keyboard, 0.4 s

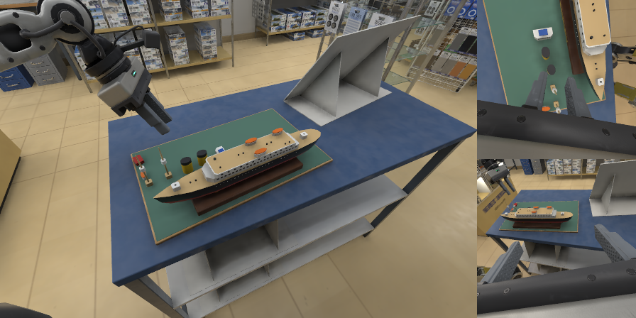R 382 114 139, -59 40 70, 74 -8 67, 110. L -157 271 367, 44 90 4, 10 0 -99, 28. Base. Head 13 46. Camera 444, 0 72 69, 100 0 0

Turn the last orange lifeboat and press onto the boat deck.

L> a24 f7 s2 e17 l2
